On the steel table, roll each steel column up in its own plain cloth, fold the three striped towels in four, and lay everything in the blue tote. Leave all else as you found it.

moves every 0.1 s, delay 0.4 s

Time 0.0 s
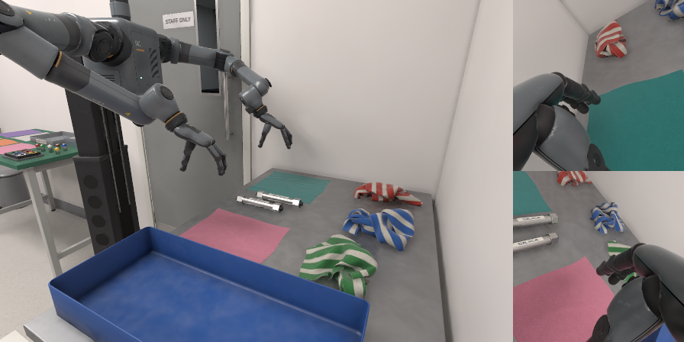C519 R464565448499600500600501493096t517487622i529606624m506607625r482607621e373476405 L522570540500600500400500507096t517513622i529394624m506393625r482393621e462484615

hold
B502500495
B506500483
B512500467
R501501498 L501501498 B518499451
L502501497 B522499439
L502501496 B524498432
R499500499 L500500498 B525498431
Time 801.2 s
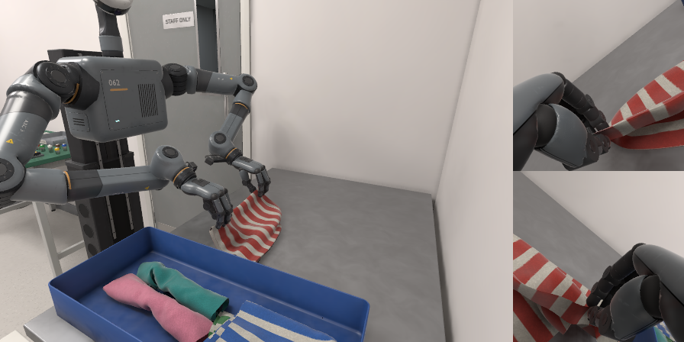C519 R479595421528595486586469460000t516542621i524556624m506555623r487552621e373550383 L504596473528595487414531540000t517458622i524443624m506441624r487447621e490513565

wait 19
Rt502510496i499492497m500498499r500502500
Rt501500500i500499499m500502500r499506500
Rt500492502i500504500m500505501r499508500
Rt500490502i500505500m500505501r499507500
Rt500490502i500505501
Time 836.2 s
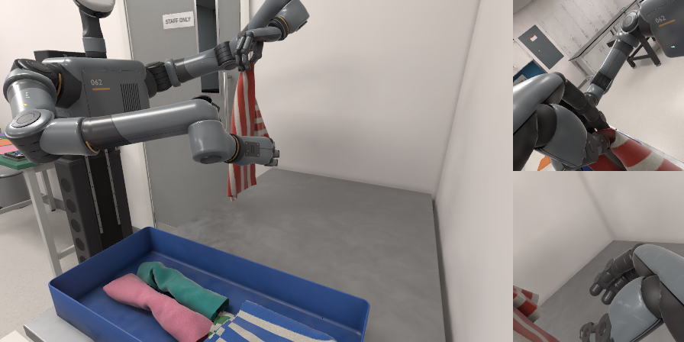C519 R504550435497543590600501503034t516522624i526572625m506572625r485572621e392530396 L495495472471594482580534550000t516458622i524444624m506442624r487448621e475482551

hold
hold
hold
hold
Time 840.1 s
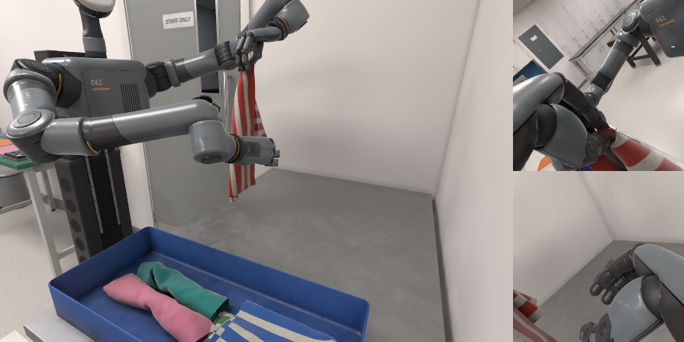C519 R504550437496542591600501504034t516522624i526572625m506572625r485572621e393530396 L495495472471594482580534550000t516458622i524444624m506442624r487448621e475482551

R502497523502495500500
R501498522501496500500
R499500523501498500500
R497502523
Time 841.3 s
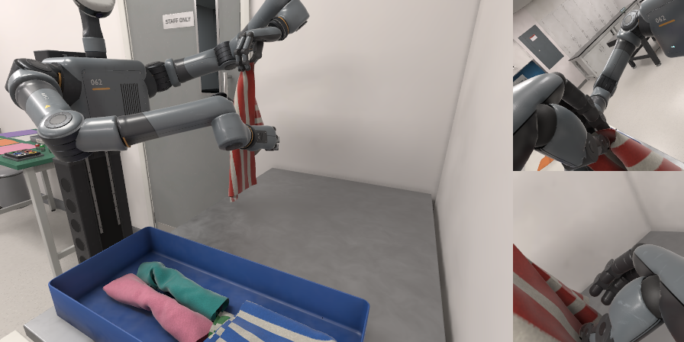C519 R505548467484537591599500517033t516522624i526571625m506571625r485572621e401532404 L495495472471594482580534550000t516458622i524444624m506442624r487448621e475482551

R500500502
hold
hold
hold
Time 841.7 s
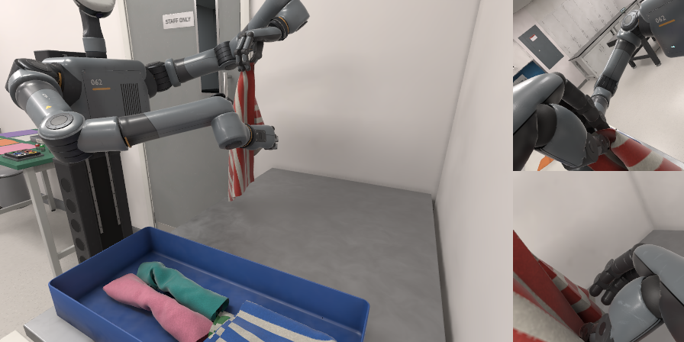C519 R505548470485537591599500517033t516522624i526571625m506571625r485572621e401532404 L495495472471594482580534550000t516458622i524444624m506442624r487448621e475482551

hold
hold
hold
hold
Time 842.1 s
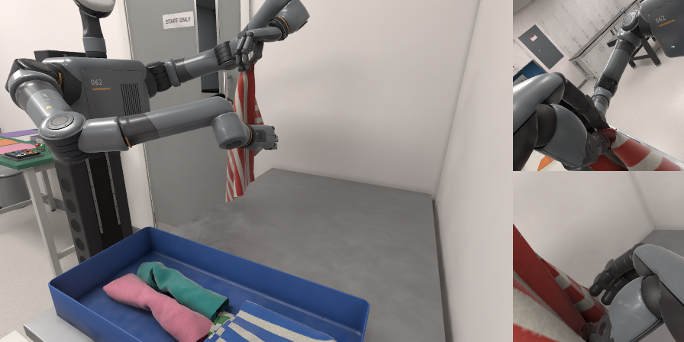C519 R505548471485537591599500517033t516522624i526571625m506571625r485572621e401532405 L495495472471594482580534550000t516458622i524444624m506442624r487448621e475482551

hold
hold
hold
hold
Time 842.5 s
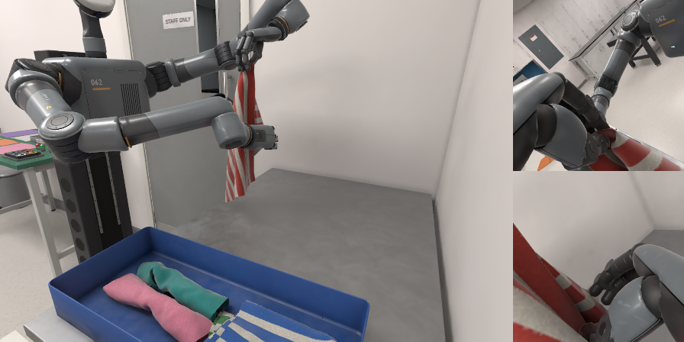C519 R505548471485537591599500517033t516522624i526571625m506571625r485572621e401532405 L495495472471594482580534550000t516458622i524444624m506442624r487448621e475482551

hold
hold
hold
hold
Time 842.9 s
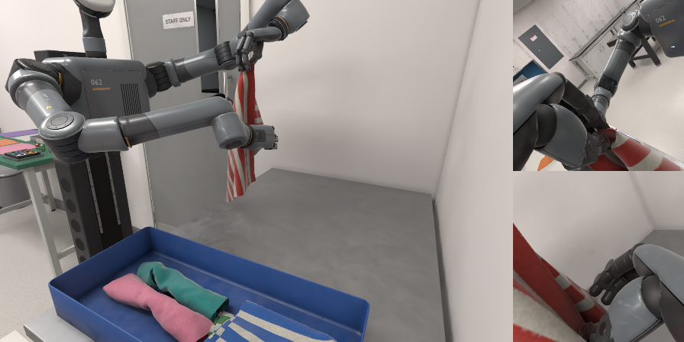C519 R505548471485537591599500517033t516522624i526571625m506571625r485572621e401532405 L495495472471594482580534550000t516458622i524444624m506442624r487448621e475482551

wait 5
R501500497t501502500i500499500m500499500r500499500
R502500493i500498500m500498500r500498500
R502500493t501507499i500495499r501493500
R503500495t500502500i500498500m500498500r500498500
R503499497t500504499i500496499r500495500
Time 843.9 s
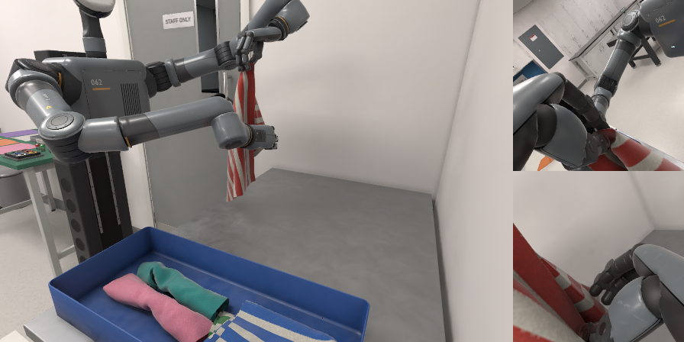C519 R505548470485537591599500517033t516522624i526571625m506571625r485571621e401532405 L495495472471594482580534550000t516458622i524444624m506442624r487448621e475482551

R503499499t500499500i500499500m500498500r500501500
R503500502t500503500i500498500m500499500r500496500
R503500503t500506499i500497499m500498499
R502500503t500499500i500501500m500499500r500502499e503496500
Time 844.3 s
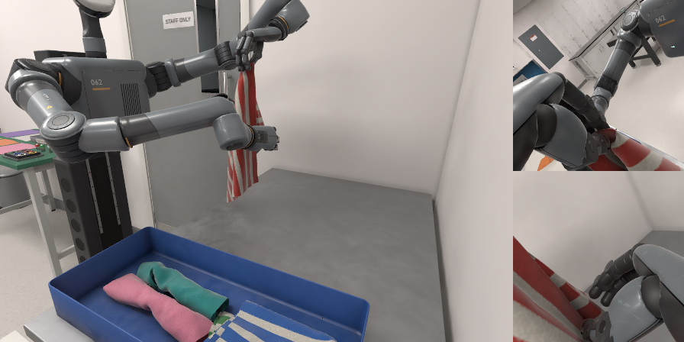C519 R506548468485537591599500517025t517526623i525568625m506569625r486567621e402532405 L495495472471594482580534550000t516458622i524444624m506442624r487448621e475482551

R501499503m500500501
R501500504m500501501
R500500505r500501500
hold
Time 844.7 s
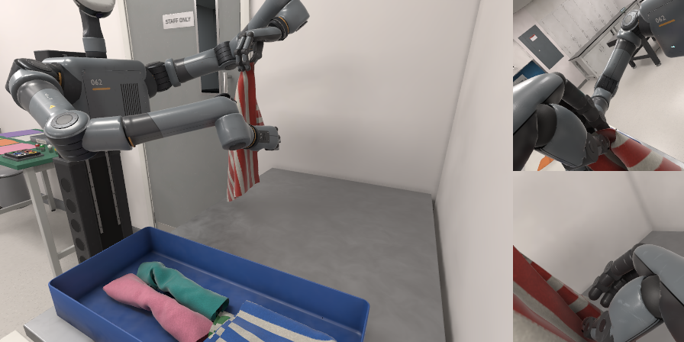C519 R508548469484537591599500517019t517530623i525565624m506567624r486564621e403531406 L495495472471594482580534550000t516458622i524444624m506442624r487448621e475482551

hold
hold
hold
hold
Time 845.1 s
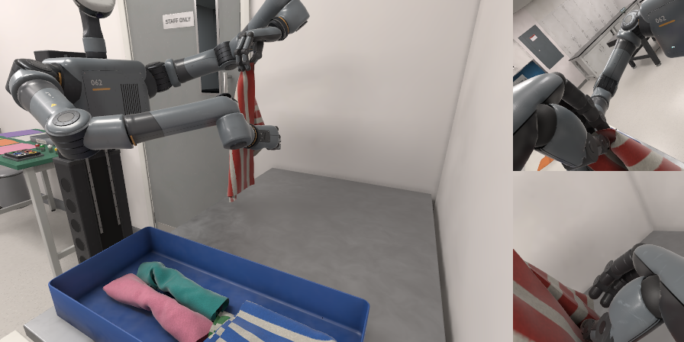C519 R508548470484537591599500517025t517526623i525567624m506568625r486568621e403531406 L495495472471594482580534550000t516458622i524444624m506442624r487448621e475482551

hold
hold
hold
hold
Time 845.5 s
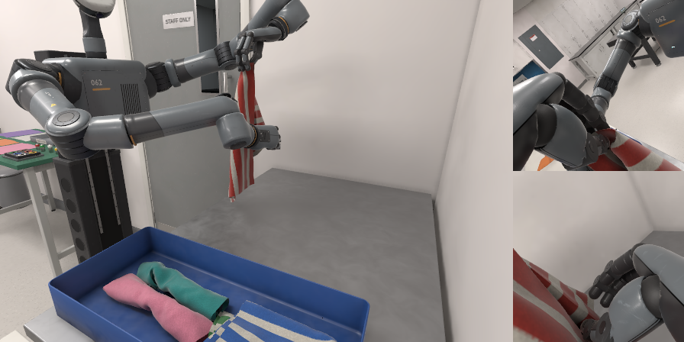C519 R508548470485537591599500517025t517526623i525567624m506568625r486568621e403531406 L495495472471594482580534550000t516458622i524444624m506442624r487448621e475482551

hold
hold
hold
hold
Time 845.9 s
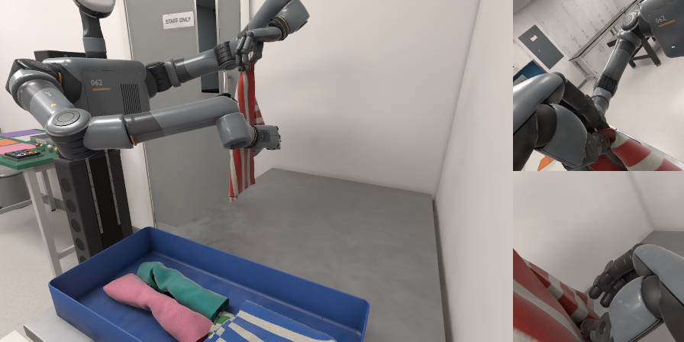C519 R508548470485537591599500517025t517526623i525567624m506568625r486568621e403531406 L495495472471594482580534550000t516458622i524444624m506442624r487448621e475482551

hold
hold
hold
hold
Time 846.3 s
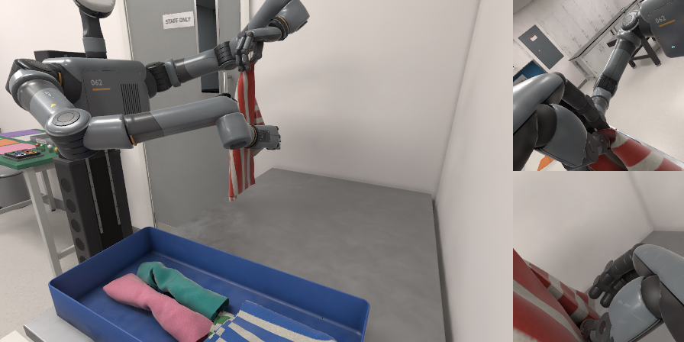C519 R508548470485537591599500517025t517526623i525567624m506568625r486568621e403531406 L495495472471594482580534550000t516458622i524444624m506442624r487448621e475482551

hold
hold
hold
hold
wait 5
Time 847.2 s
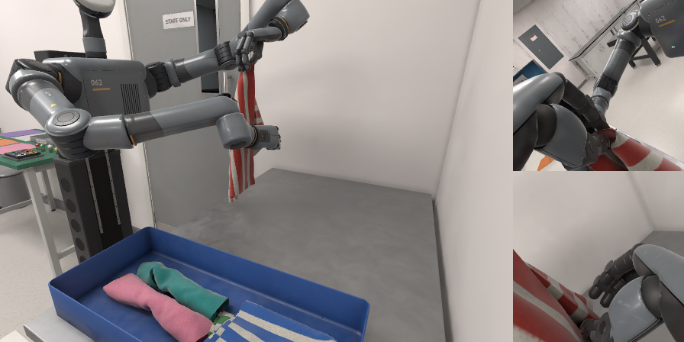C519 R508548470485537591599500517025t517526623i525567624m506568625r486568621e403531406 L495495472471594482580534550000t516458622i524444624m506442624r487448621e475482551

hold
R501500501500496500500
R502500502500492500500m500499499r500499500
R502500504500491500500
R501500504500491500500t500502500i500498500m500498499r500498500
R500499502500494500500t500505500r500495500
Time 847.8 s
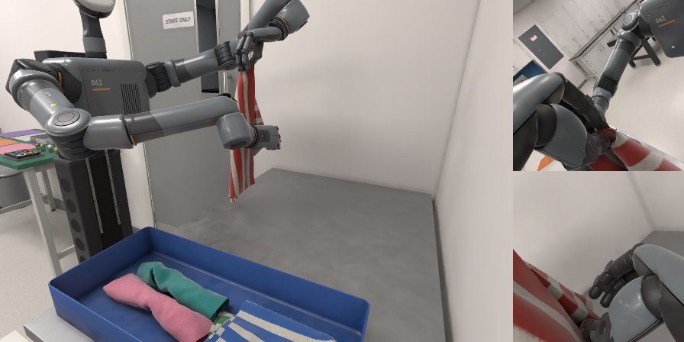C519 R508548470484537591599500517025t517526623i525567624m506568625r486568621e403531406 L495495472471594482580534550000t516458622i524444624m506442624r487448621e475482551

R499499500t500501500i500499500m500499500r500499500
R498499500t500501500i500499500r500496500
Rt501507498i500495499m500498500r500497500
R498500500t500503500i500497500m500497500r500499500
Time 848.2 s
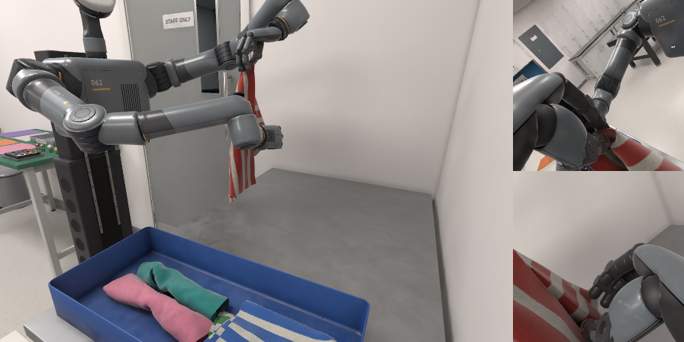C519 R508548472472537589595500530023t517527623i525566624m506566624r486566621e409529413 L495495472471594482580534550000t516458622i524444624m506442624r487448621e475482551

Rt500504499m500499500r500498500
R499500500t499497502m500499501r500499500
R499500500t499501501i500497500m500496500r500498500
R498500500m500496500
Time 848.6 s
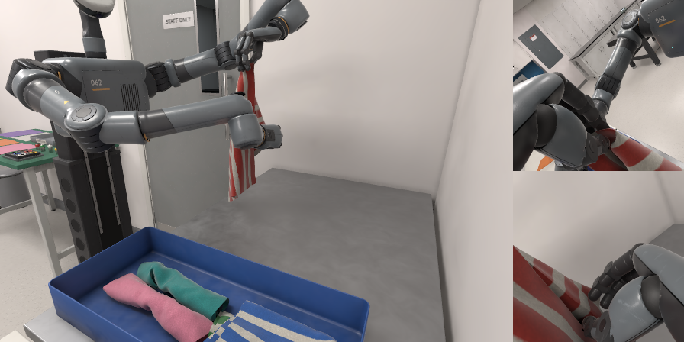C519 R507548471472537588595500530014t518533622i525562624m506564624r486562621e409529413 L495495472471594482580534550000t516458622i524444624m506442624r487448621e475482551

Rt501507498i500496499m500498499r500496500
R498500500t502515495i499492497m500496498r500495500
Rt503522492i499488496m500494498
R499500500
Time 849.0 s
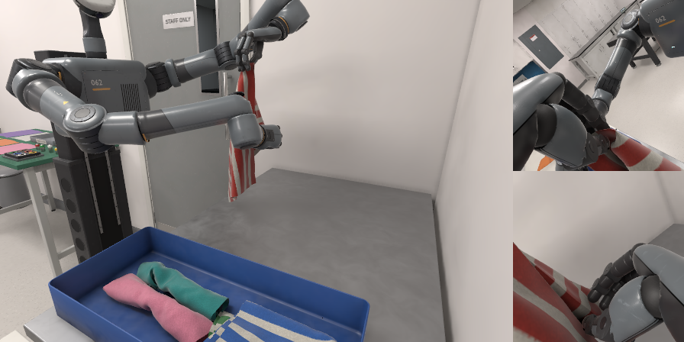C519 R507548472472537588595500530013t517532624i525561624m506562624r486561621e409529413 L495495472471594482580534550000t516458622i524444624m506442624r487448621e475482551

R498499500
Rt502514494i499490496m500497499r500498500
hold
R499500501i499489496m500496499
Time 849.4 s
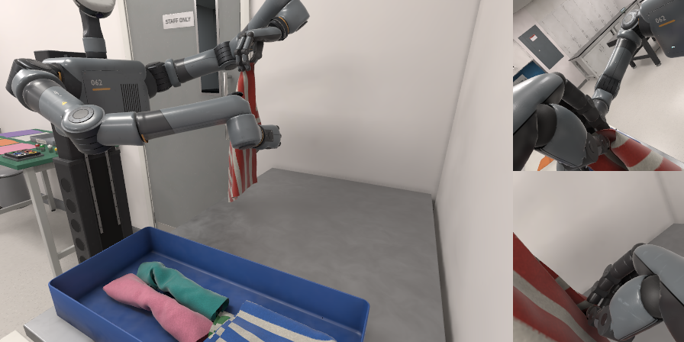C519 R507548472472537588595500530000t517542621i524556623m506557623r487556621e409529412 L495495472471594482580534550000t516458622i524444624m506442624r487448621e475482551

Rt502514494
Rr500499500
Rt502515494i499489496
hold
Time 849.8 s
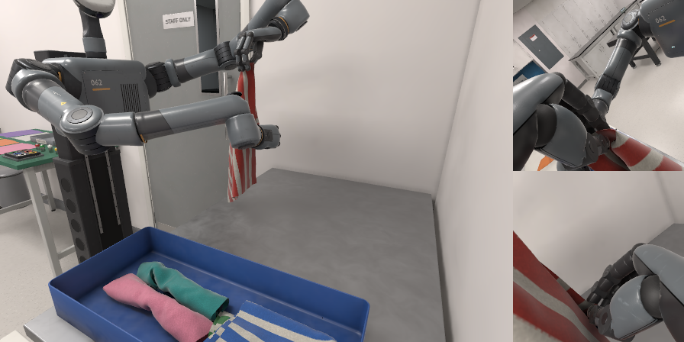C519 R506548471472537588595500530000t517543621i524556623m506556623r487554621e408530412 L495495472471594482580534550000t516458622i524444624m506442624r487448621e475482551

Rr500499500
Ri499488495m500496498
Rt502516493
hold
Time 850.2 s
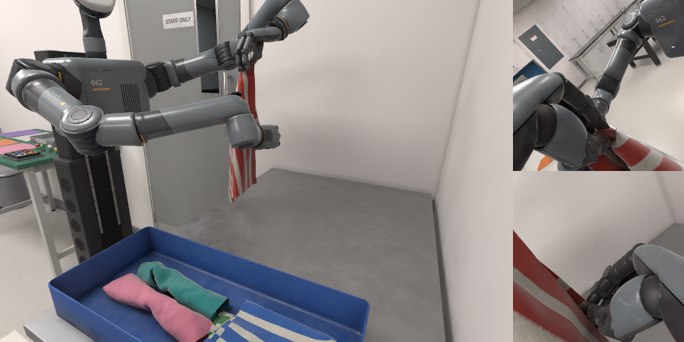C519 R506548472472537588595500530000t517543621i524556624m506556623r487553621e408530412 L495495472471594482580534550000t516458622i524444624m506442624r487448621e475482551

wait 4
R501498496498500499500
R502497493496499498500 L499499501500501500500
R502496491495498498500 L498499502500501499500
R503496492496499498500 L498500503
R503494492496499498500 L498500503
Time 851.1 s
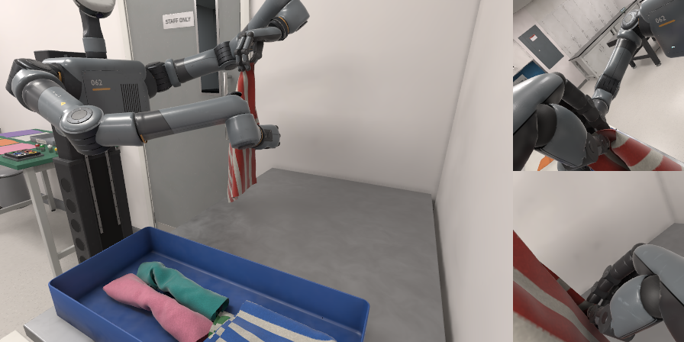C519 R506548472472537588595500530000t517543621i524556624m506556623r487552621e408530412 L495495472471594482580534550000t516458622i524444624m506442624r487448621e475482551

R502494492496499498500 L497499503500501500500
R502493491496499498500 L497499503
R503493491495498498500 L497500504501501499500
R503492491494498496500 L497500504
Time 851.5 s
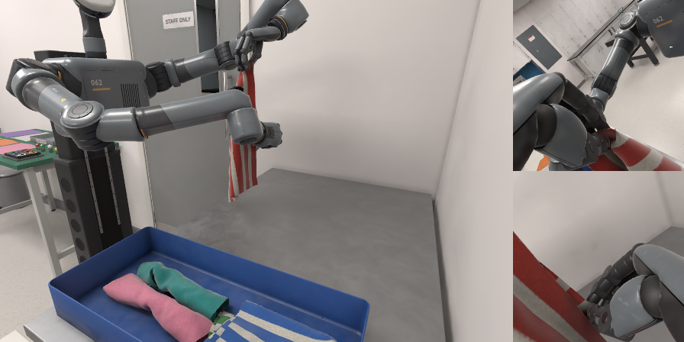C519 R507547468471543586595499532000t517543621i524556624m506556623r487552621e409527412 L495495473472594482580533549000t516458622i524444624m506442624r487448621e475482552

R502491492494499495500 L497501505
R502489491493499495500 L496502506500501499500
R502488490493498495500 L495502506
R503486490493498495500 L495502506501501499500
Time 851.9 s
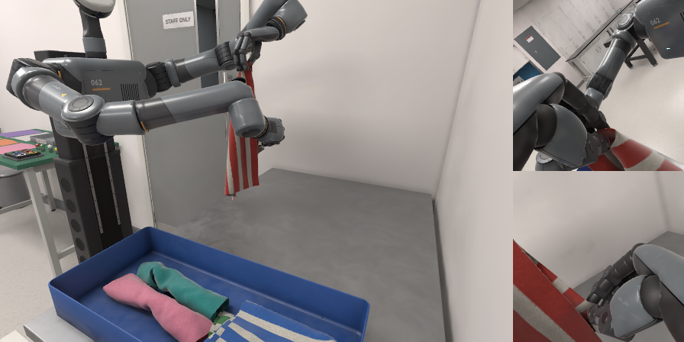C519 R508544464471550582594499534000t517543621i524556624m506556623r487552621e411523412 L494495474472594483581533548000t516458622i524444624m506442624r487448621e474482554

R503486491493499495500 L495503507
R502485492493499495500 L495504507501501500500
R501485492494498495500 L495504507500501499500
R502483492494498495500e500485498 L495503507500501499500
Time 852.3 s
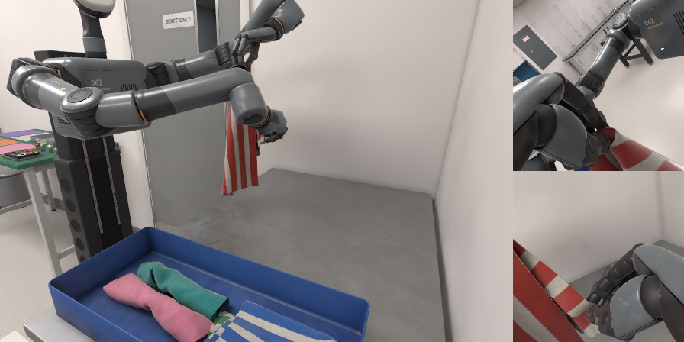C519 R510540460473559576593495536000t517543621i524556624m506556623r487552621e411519411 L492496476473595484582531548000t516458622i524444624m506442624r487448621e474483557

R502484493493499494500 L495503507501501499500
R501483494493498493500 L495503507
R501483495493498492500 L495503507501501499500
R501482495493498492500 L495502507
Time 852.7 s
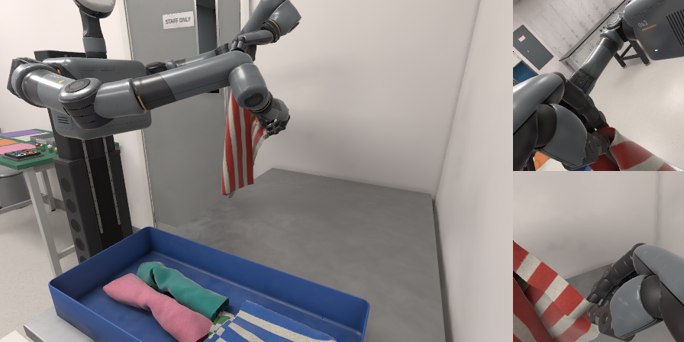C519 R511534456477569569592492539000t517543621i524556624m506556623r487552621e412514410 L490497479474595485583530547000t516458622i524444624m506442624r487448621e474483560

R501482496492498491500 L495502507500501499500
R501481496492498491500 L495503507501501499500
R500480496493498491500 L494503507501502499500
R500480496493497491500 L495502506
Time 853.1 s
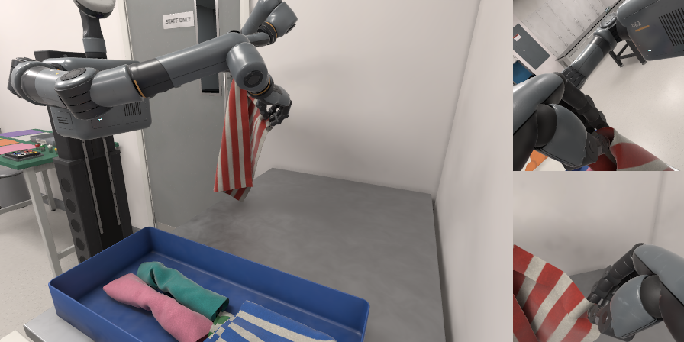C519 R512527453483577561589487543000t517544621i524556624m506556623r487552621e412509409 L488499482475596486584528546000t516458622i524444624m506442624r487448621e473484564

R500480497493497491500 L495502506501501499500
R499480498493498492500 L496502505501501498500
R498480498493498492500e495488495 L496502505
R498480499493498491500 L497501504500500499500
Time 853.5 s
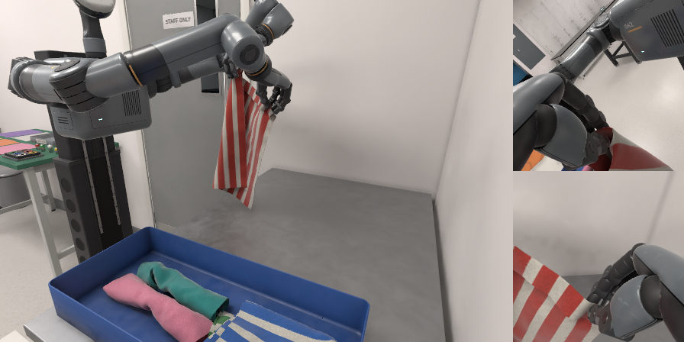C519 R513519451492585551586480547000t517544621i524556624m506556623r487552621e411505407 L486500485476596488585527545000t516458622i524444624m506442624r487448621e472484567

R498481499493498491500 L497501504500500499500
R498482500494497492500i499488496 L497501503501500499500
R498481500494497492500 L498502503501500499500
R498481499494498491500m500495498 L498502503
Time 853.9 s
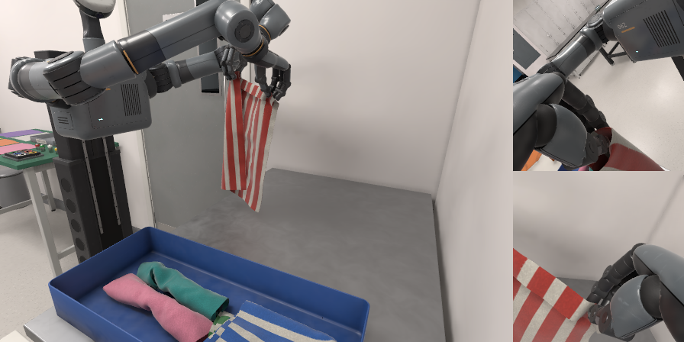C519 R513510449503591540580474554000t517544621i524556624m506556623r487552621e409499405 L484501488478597489586524544000t516458622i524444624m506442624r487448621e471484571

R497481500494498491500i499487495r500499500 L498501503500500499500
R497481500493497492500 L498500502
R498482500494497492500 L498501501501500499500
R499489500497499495500
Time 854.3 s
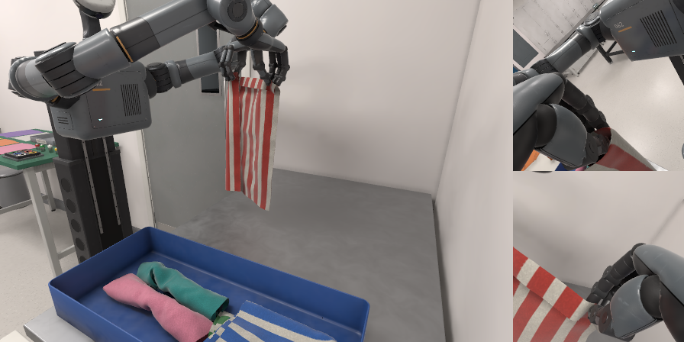C519 R512502449514594532574469559000t517543621i524556624m506556623r487552621e408496404 L483502489480597490587523544000t516458622i524444624m506442624r487448621e470484572

Li499511496
R500500500500500500500
hold
R500500500
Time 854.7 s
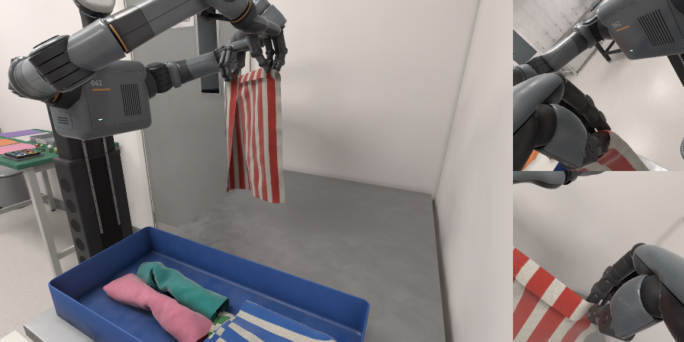C519 R512494448524594524568466565000t517543621i524556624m506556623r487551621e407494403 L482502490481598491587521544000t516458622i524444624m506442624r487448621e470484573

hold
hold
hold
hold
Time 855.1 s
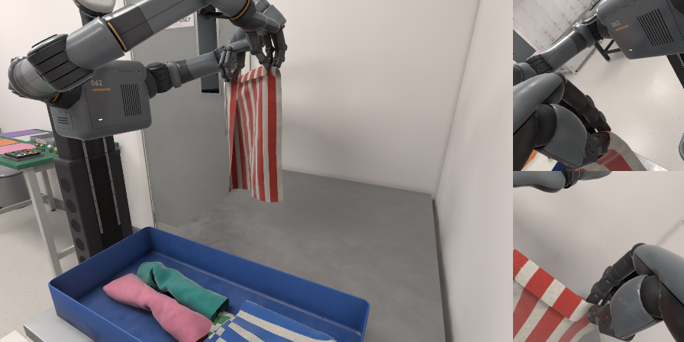C519 R512494448525594524568466565000t517543621i524556624m506556623r487551621e407494403 L482502490481598491587521544000t516458622i524444624m506442624r487448621e470484573

hold
hold
hold
hold
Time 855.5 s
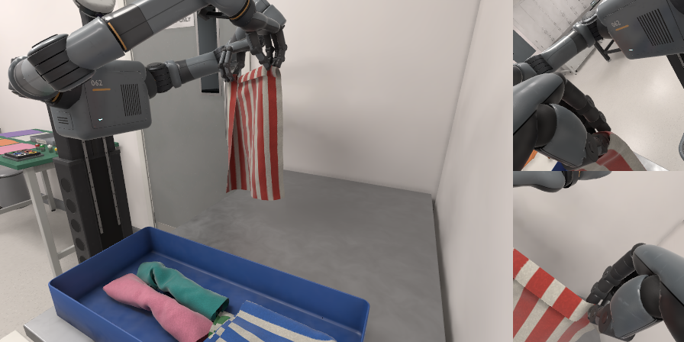C519 R512494448525594524568466565000t517543621i524556624m506556623r487551621e407494403 L482502490481598491587521544000t516458622i524444624m506442624r487448621e470484573

hold
hold
hold
hold
